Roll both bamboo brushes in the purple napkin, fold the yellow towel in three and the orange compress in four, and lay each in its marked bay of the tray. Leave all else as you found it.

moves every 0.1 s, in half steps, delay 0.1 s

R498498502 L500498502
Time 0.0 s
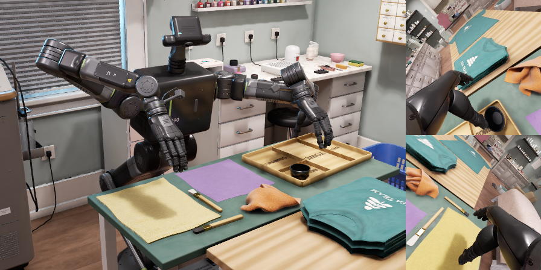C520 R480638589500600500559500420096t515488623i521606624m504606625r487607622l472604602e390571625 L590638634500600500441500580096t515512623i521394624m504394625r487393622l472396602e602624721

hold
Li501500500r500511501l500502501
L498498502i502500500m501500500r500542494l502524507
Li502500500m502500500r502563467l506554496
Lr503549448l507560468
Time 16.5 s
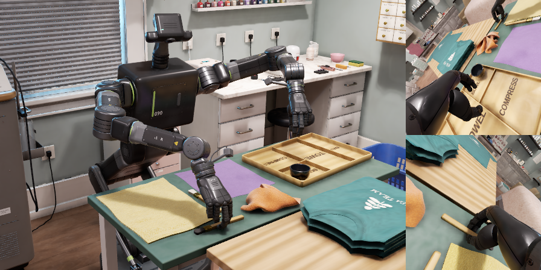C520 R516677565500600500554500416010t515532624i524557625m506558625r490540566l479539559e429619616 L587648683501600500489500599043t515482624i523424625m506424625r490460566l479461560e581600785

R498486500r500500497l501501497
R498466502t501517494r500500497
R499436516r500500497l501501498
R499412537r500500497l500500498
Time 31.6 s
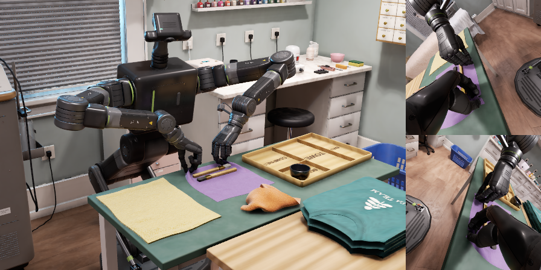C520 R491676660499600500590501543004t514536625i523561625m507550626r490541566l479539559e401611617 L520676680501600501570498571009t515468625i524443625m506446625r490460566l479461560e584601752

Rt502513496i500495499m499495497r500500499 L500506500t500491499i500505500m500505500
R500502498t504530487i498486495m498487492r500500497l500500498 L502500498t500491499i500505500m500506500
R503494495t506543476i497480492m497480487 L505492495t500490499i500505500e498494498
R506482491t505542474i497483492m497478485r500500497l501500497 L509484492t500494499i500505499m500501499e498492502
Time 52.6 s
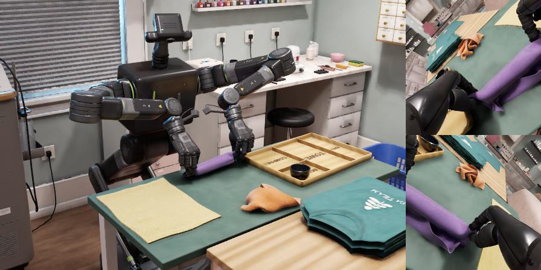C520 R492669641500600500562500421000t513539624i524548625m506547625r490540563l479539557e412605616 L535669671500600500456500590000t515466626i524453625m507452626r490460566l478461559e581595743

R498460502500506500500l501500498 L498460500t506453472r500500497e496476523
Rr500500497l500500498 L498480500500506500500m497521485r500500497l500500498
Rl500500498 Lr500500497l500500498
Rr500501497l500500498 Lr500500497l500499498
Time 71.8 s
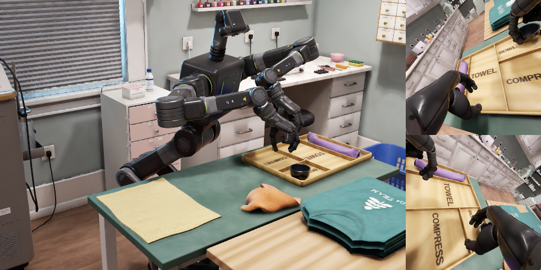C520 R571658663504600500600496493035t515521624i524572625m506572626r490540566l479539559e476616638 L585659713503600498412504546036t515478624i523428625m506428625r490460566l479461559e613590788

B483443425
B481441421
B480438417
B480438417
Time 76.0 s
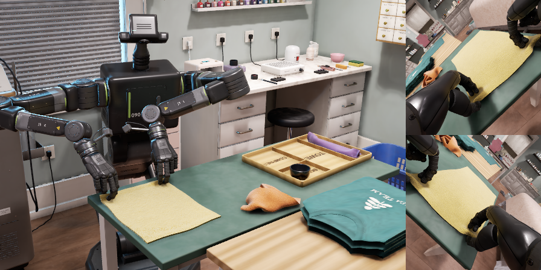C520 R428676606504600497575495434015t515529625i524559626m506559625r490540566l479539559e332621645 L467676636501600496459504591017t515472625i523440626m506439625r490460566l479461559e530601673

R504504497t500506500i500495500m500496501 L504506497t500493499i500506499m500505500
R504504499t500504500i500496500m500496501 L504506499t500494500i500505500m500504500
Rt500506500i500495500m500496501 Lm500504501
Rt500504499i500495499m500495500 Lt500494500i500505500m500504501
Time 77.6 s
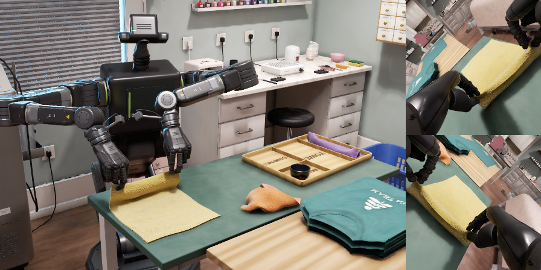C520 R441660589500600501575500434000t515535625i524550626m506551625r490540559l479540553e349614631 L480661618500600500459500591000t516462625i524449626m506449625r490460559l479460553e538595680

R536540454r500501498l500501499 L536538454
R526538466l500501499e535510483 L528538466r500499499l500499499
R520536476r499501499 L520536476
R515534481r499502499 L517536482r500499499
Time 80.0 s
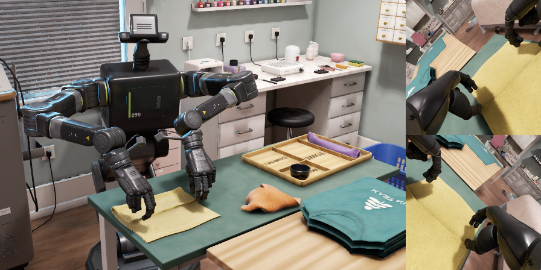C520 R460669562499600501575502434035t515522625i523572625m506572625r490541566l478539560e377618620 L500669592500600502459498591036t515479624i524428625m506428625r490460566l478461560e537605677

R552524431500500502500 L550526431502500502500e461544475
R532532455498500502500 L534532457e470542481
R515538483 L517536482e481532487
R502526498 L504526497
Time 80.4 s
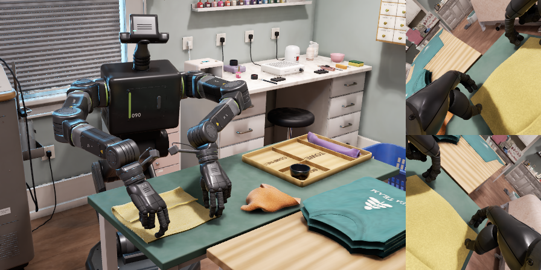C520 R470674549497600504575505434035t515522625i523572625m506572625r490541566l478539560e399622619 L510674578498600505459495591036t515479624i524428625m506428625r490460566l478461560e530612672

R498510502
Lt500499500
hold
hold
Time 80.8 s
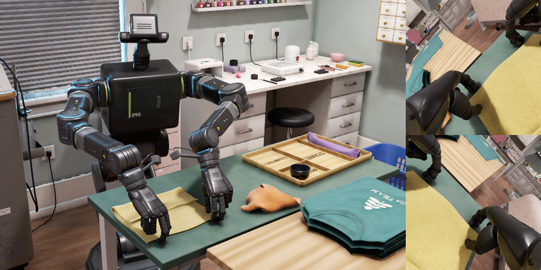C520 R470676548497600502575504434035t515522624i523571625m506572625r490541566l478539560e401623620 L510676578499600504459496591036t515479624i524428625m506428625r490460566l478461560e530614671

R497506505t500505500i500496500m500495500 L497508507t500495500i500504500m500505500
R495508505
R493508507t500505500i500496500m500495500 L496508511t500495500i500504500m500505500
R493508507t500505500i500496500m500495500 L498508511t501495500i500504500m500505500
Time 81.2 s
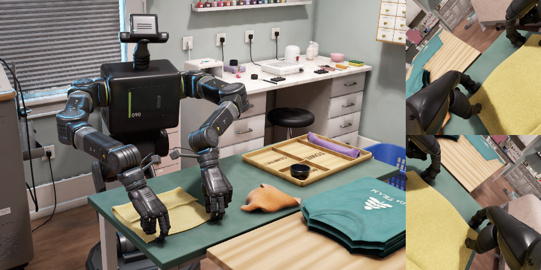C520 R470676549497600502575504434029t515524625i523568625m506567625r490541566l478539560e400623620 L510676578498600504459496591030t514476624i524431625m506432625r490460566l478461560e530614672

R493508507t500505500i500496500m500495500 L498508511t501495500i500504500m500505500
R493508505t500505500i500496500m500495500 L498508509t501496500i500505500m500505500
R493508507t500505500i500496500m500495500 L498508509t500496500i500505500m500505500
R493508505t500505500i500496500m500495500 L496508511t500496500i500505500m500505500
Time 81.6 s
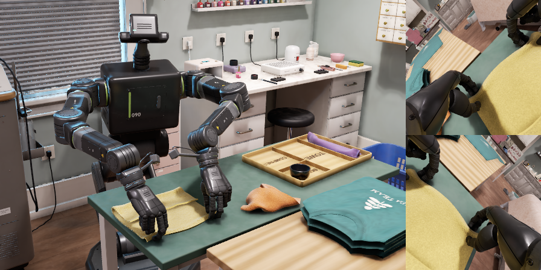C520 R469676549497600502575504434018t515529624i524563625m506561625r490541566l478539560e398623619 L509676579498600504459496591019t515471624i524436625m506438625r490460566l478461560e531614672

R491508508t500505500i500495500m500495500 L496508511t501496500i500505500m500505500
Rt500505500i500495500m500495500 L498508511t501496500i500505500m500505500
R493508505t500505500i500495500m500495500 L498508509t501497500i500505500m500505500
R495508505t500505500i500495500m500495500 L498508509t500497501i500506500m500505500
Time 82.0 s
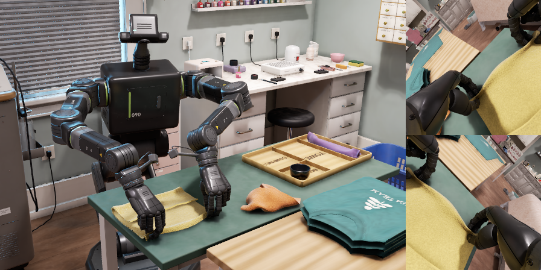C520 R468676550497600502575504434007t515535625i524558625m506555626r490541566l478539560e396623619 L509676581498600504459496591008t515466624i524442626m506445625r490460566l478461560e532613673

Rt500505500i500495500m500494500 Lt500497501i500506500m500505500
Rt500501500i500494500m500493499 Lt501496500i500507499m500506499
Ri500493499m500497498 Lt501494500i499508499m500507499
R495506505t500504499i499493498m500496498 L499506506t501490497i498507498m499507497
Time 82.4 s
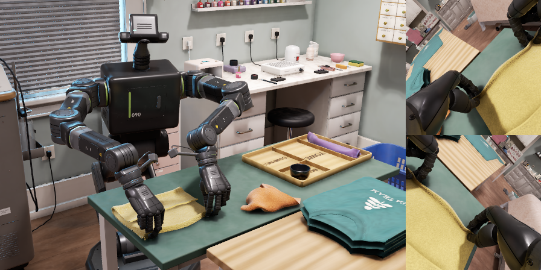C520 R468676550497600502575504434003t515535625i524553627m507552627r490541566l478539560e395623619 L509676581498600504459496591002t515464625i525447626m507447627r490460566l478461560e532613673

R492486510500500498500t502521493i497491496m499489494r500500499l501500499 L494486511498500498500t503472489i495515494m498515492r500499498l500500498
R487460515497500496500t504536483i495484492m497481489r500500497l501500497 L491462518495500497500t506457477i492522489m497523485r500500497l501500497
R482438522495500495500t506546473i493478488m496476485e451466501 L487438525493500497500t507454473i492523488m497525484r500500497
R476426531i496476488r500500497l501500497 L482428532493500497500r500500497l501499497
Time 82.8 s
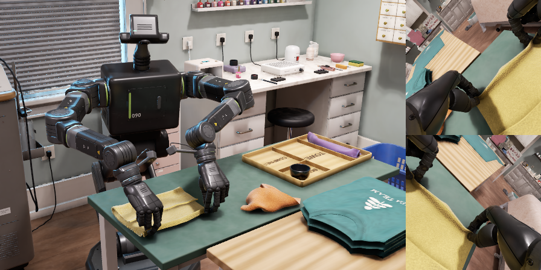C520 R467673552499600502575502434000t514537625i520553626m508551626r490541564l479539558e392622619 L508673582500600502459498591000t515462625i525450626m506449627r490460564l479461557e534611674

R466432545498500498500r500500497 L472434546r500500497
R458442557i495477488l501501498 L462444556r500500497l500500498e511454516
R452458566i494477488r500500497l500500498 L454458566r500499497l500500498
R449472573l500500498 L451474571t506455473m496525484l500499498
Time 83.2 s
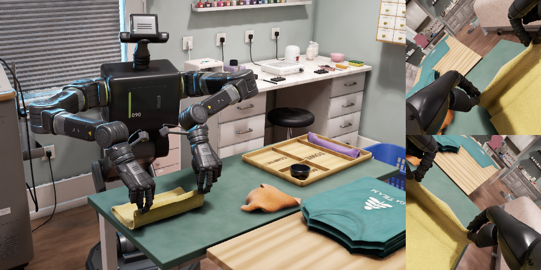C520 R461661560500600500575500434000t515537625i523552626m507551626r490540561l479540555e380615620 L502661590501600499459501591000t516462625i525450626m507449627r490460560l479460554e537602677

R449494573r500501497l500500498e421492524 L451496573r500499497l500499498
R451512571l500501498e427498524 L455514570l500499498
R455528564r500501498 L459528563i491524488r500499498
R462532554r500501498l500501499 L464534554l500499499
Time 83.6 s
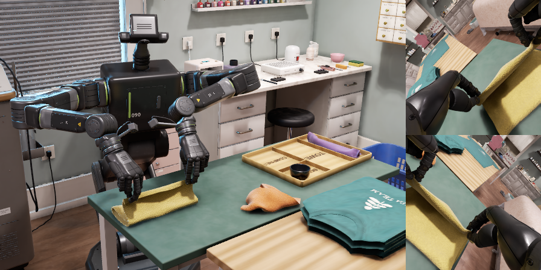C520 R451661573500600499575500434000t515537625i524552626m507551626r490541557l479540552e364613624 L492661603501600499459501591000t516462625i525450626m507449627r490459557l478459552e539598680

R468534545l500501499 L470534545r500499499e495506495
R474532536r500501499l500501499 L476532535t506454473r500499499
R479534530r499501499 L481532530
R483532528l500501500 L485534527
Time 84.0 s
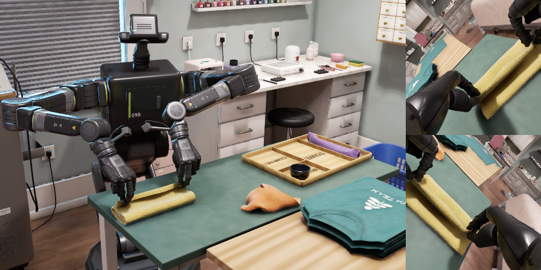C520 R445667580500600500575500434000t515537625i524552626m507551626r490542556l478541551e355616628 L486667611501600500459501591000t516462625i525450626m507449627r490457556l478458551e539599680

R489522518500500500500 L491522518
hold
L501498504
R500498502
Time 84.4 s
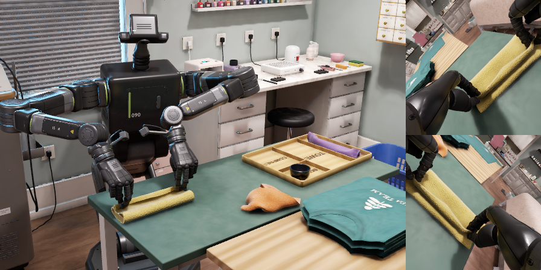C520 R443671583500600500575500433000t515537625i524552626m507551626r489543556l478542551e352618629 L485671613501600500459500591000t516462625i525450626m507449627r490457556l478458551e538601679

hold
Rt505539479i495482491m498482488r500500501l500499501 Lt505459477i493519490m497521486r500500501
R499498504t502515493i499502499m499500496r501498503l501498503 L501500504t501484493i498500499m499501495r500501504l500500502
Rt500485500i501523501m500523500r501498506l501498506 L499500504t499516500i501479501m500483498r500502508l501503505
R497498507t500473500i500524500m500525499r500498508l501498507 L497498507t499528500i499472499m500472499r500501505l501503507
Rt500470501i499522499m500526500 L497498507t499532500i499475499m500472500
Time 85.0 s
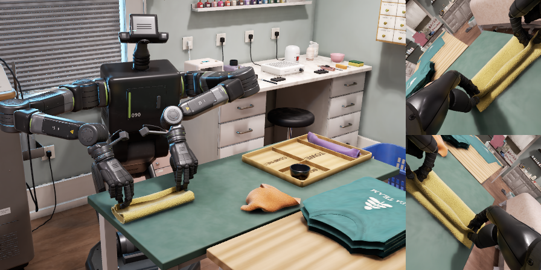C520 R443671583500600500575500433006t515538623i524560626m506558625r490541559l478540554e352618629 L485671614501600500459500591004t516461624i525443627m506443625r490459560l478459553e538601679

R499498506t500484500i500512499m500513500r500500504 Lt500516500m500485500r500500502l500500504
R499496506t500496500i500505499m500505500l500500501 L499498506t500504500m500496500l500500502
R498496509 L499498506t500499500i500499500r500500502
R494486511500502500500m500499500 L494486511500502500500r500500502
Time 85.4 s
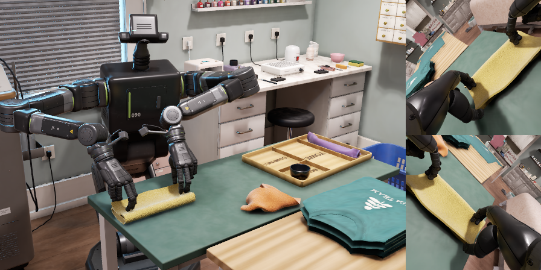C520 R443671584500600500575500434056t515511624i524582626m506583626r490540566l479539559e352618630 L484671614501600500459500591057t515490625i524418626m507417625r490459564l479461559e538601679

R489468518500506500500 L489468516500504500500t500499500
R489462516500522500500 L487462517498518500500r500501501
R496474509500544500500 L494476509496542503500e531492524
R504494497502564502500 L502494500496562503500e547502534
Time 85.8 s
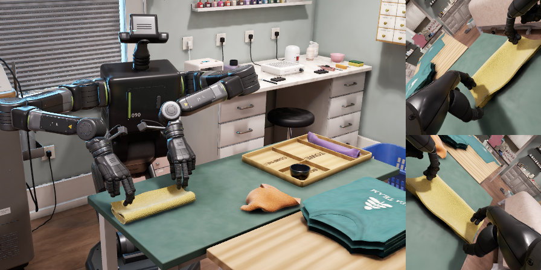C520 R441667586500600500571500430055t515511625i523582625m506582626r490540566l478539559e349616631 L482667616501600500462501593056t515488625i524418626m507418626r490459566l479461560e539599680

R508504490502572502500e541488478 L511504492496570503500
R509506486502574500500 L510508488494570501500
R508506486502574500500 L509508486494570503500
R508510486502574500500 L509512486494570503500
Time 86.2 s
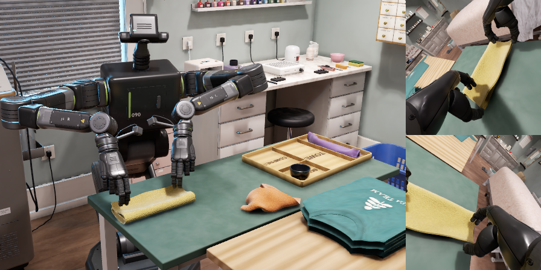C520 R442667585500600501535501406055t515511625i523582625m506582626r490540566l478539559e356614628 L483667615499600497503503600056t515488625i524418626m507418626r490460566l479461560e547600686

R509508486502572502500 L511510486494570503500
R509508486502572502500e574498473 L511510486494570503500
R509508486502572502500e575498477 L511508486493570503500
R508510486500570502500e572502482 L509510486493566503500
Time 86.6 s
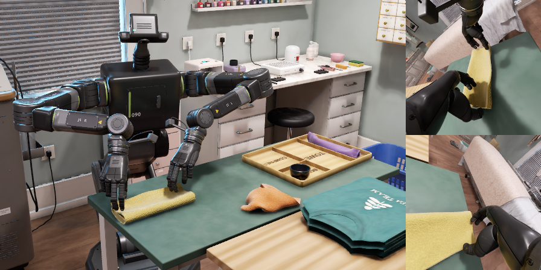C520 R443669582501600503488503401055t515511625i523582625m506582626r490540566l478539559e368615623 L484669612496600496547505588056t515488625i524418626m507418626r490460566l479461560e553605690

R508512488500564502500e568508485 L508512488492562502500
R505520493500552502500e557514489 L505522493496550501500
R503532495500530500500e535518493 L504534497498530500500
R502532498 L502532500
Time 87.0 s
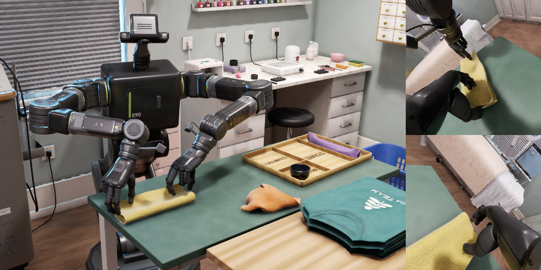C520 R444672579502600503448504414055t515511625i523582625m506582626r490540566l478539559e380616620 L486672609493600494577509563056t515488625i524418626m507418626r490460566l479461560e554616689

L500520502
L500508502
R500506502t501501500
hold
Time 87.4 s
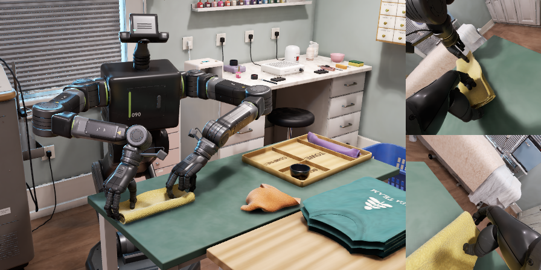C520 R445675579503600503444504417055t515511624i523582625m506582626r490540566l478539559e382618620 L486676609492599494580510559055t515488625i524418626m507418625r490460566l479461560e553620688

hold
R501506504506500499500t501505500i500495500m500495500 L498508500t500496500i500505500m500505500
R501506506509500494500 L496508499
R503506506t501505500i500495500m500495500 L496508499t500495500i500505500m500505500
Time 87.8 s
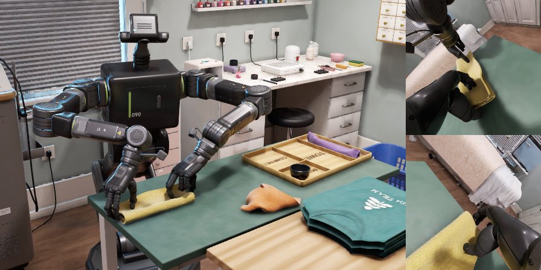C520 R445676579503600504444505417053t514512624i523581625m506580626r490540566l478539559e382618620 L486676609491599494580511559055t515488625i524419626m507419625r490460566l479461560e553620688

R503506506t501504500i500495500m500495500 L496508499t500495500i500505500m500505500
R504504509t501504500m500495500 L496508499i500505500
R504504509500498502500t501504500i500496500m500495500 L496508499t500496500i500505500m499504501
R504504509t501504500i500496500m500495500 L496508499t500495500i500506500m499504501
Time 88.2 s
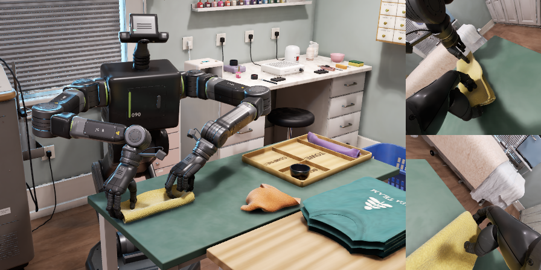C520 R446676580506600507444509418042t514516624i523574625m506573626r490540566l478539559e381618620 L485676608491599494580511559044t515484625i524424626m507425625r490460566l479461560e552620687

R506504509t500504500i500496500m500495500 L496508499i500506500m500504501
R506506509i500496500m500494499 L496508499t500495500i500506500m500505500
R506506509t500503500i500496500m500494499 L496508499t500494500i500506500m500505501
R504506509t501503501i500496500m500495500 L496508499i500506500
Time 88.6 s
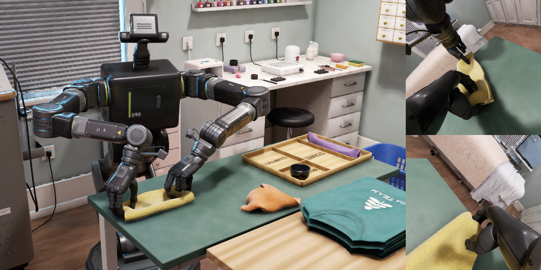C520 R446676581505600507444509417032t514522624i523570625m506567625r490540566l478539559e382618620 L484676607491599494580511559035t515480625i524430626m507430625r490460566l479461560e551620686

R504506509i500496500m500496500 L496510499t500494499i500507499m500505500
R504506509t501503500i500496500m500496500 L496510499t500493499i500507499m500505500
R504506509t501504500i500496500m500495500 L496510499i500506499m500505500
R504506511i500496500m500495500 L496510501t500495500i500505500m500504501
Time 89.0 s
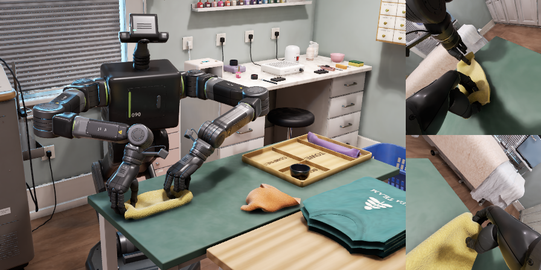C520 R447676582505600507444509417022t514526624i523565625m506561625r490540566l478539559e382619620 L482675606491599494580511559023t515474624i524436625m507436625r490460566l479461560e550620685

R506506511t501503501i500495500m500495500 L496510501t500495500i500505500m500504500
R506506511t500503501i500495500m500494500 L496510501t500494500i500505500m500505500
R506506509t500503501i500495500m500494500 L496510499t501497499i500506499m500505500
R503508507t500504500i500494500m500493499 Lt501497499i500506499
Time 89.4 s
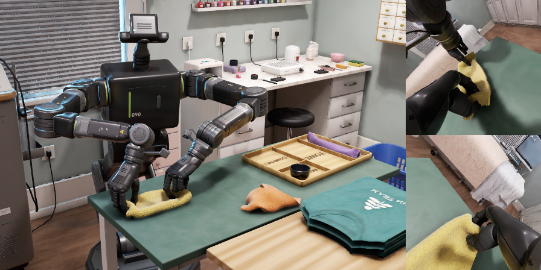C520 R448675583505600507444509417013t515531624i524561626m506557626r490540566l478539559e383619620 L481675605491599494580511559018t514473625i524441626m507441625r490460566l479461560e549620684

Rt500506500i500493500m500497499 L498512502i499506500m499505500
Rt500502500i500492499m500498498 Li499502500m499505500
R503506506i500491499 L501508504i499500499
R503488504498500502500t500512497i498492497m499490496 L503492504503500495500t502479494i498509496m499507496r500500499l500500499
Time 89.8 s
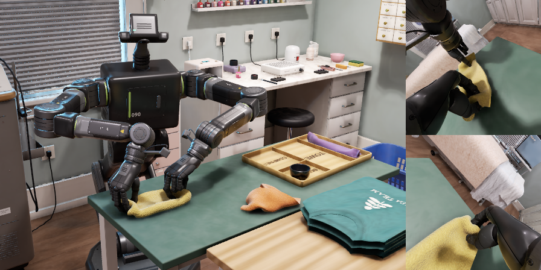C520 R448675584505600507444509417009t516532625i524556627m507557627r490540566l478539559e383619620 L481675605491599494580511559016t514475625i524445626m506445625r490460566l479461560e549620684

R502468502495500505500t502528489i496485493m498483492r500500498l501501498 L503472506506502491500t505463486i497517493m499514492r500500497l501500497
R502450500493500505500t505542478i494479489m498477487r500500497 L503452506506502491500t507456477i495523489m499519488
R502442500491500506500t506545475i494479489m500478486r500500497l501500497 L501440506506502491500t507460478i495520490r500500497l501499497e489454494
R500440500491500506500r500500497l500500498e511464502 L499438506504500491500t506459478r500500497l501500497
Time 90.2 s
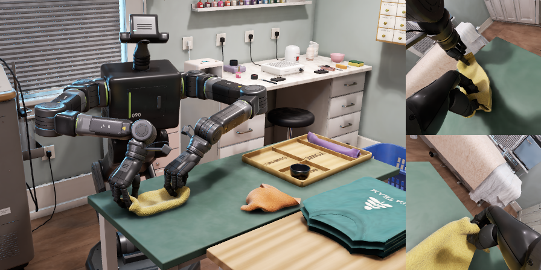C520 R448671583503600505444506418003t515534625i524552625m503552625r490540564l479540558e384617620 L481671605495600497581506558004t514467624i524449624m507448624r490460563l479461557e548617683

R502444498493500505500m499478486r500500497l500500498 L501444506504500491500i495521490m499517489r500500497l500500498
R500462498i494477488r500500497l500500498 L501464504t507459478m499518489r500500497l500500498
Rr500500497l500501498 L502484502504500497500i495523489m499519489r500500497l500500498
Rt506544475l500501498 Lt507458477i494523489m498520489l500499498
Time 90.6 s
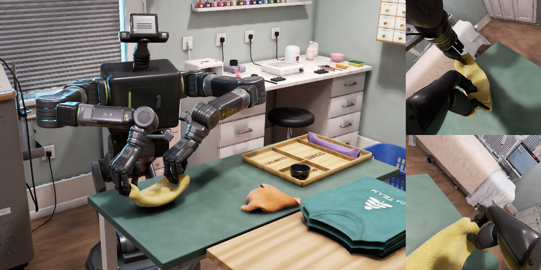C520 R449661583500600500444501417003t516535624i524553626m506552626r490540560l479540555e385611620 L481661606500600499581501558003t514466624i523448625m506448624r491460560l479461554e546609683

R498498500498500500500r500501498l500501498 Lt507457477i494523489r499499498l500499498
Rr500501498l500501498 L501498504t507456476i493523489m498520488
Rm498477485l500501498 Lt507455476l500499499
Rr499501499 Lt507454475i492523488m498520487r500498499
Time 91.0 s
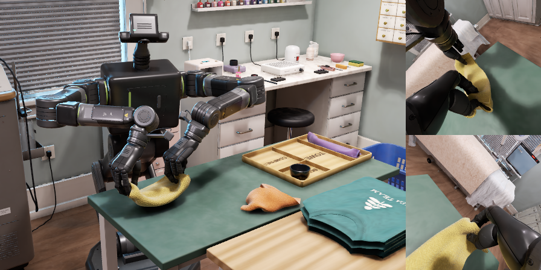C520 R449661582500600500444500417003t516535624i524553626m506552626r491541558l478541552e385611620 L481661606500600500581500558002t514468624i524450625m506450625r490459557l479460552e546609682

Lm498520487l500499499
Rr499501499 Lm498521487
Rr500502499 Lt507453475r500499499
R500492500 L503494504
R506466499e511470502 L505468505t507452474
R518440497500496500500e517452505 L512440508500496500500m497522486
